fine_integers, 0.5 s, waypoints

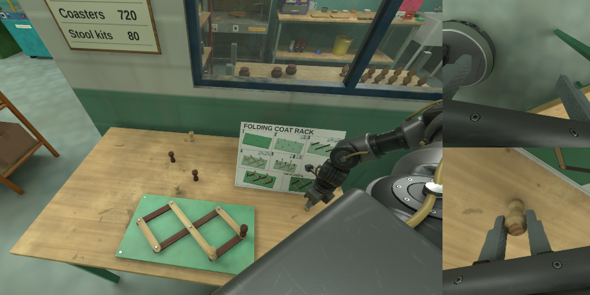R 240 -548 55, 0 -1 -100, 2 -100 1, 25. L 331 450 163, 0 0 -100, 99 13 0, 110. Base. Camera 118 -42 770, 59 -36 -72, -52 -85 0
23962,-54771,5540,31349,392,-24,2529,33075,44981,16313,-20757,-23546,-32,11000,0,0,0

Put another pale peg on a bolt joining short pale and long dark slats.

24479,-53886,9610,31211,3000,-2,0,33091,44975,16313,-20757,-23544,-32,11000,10,0,-2
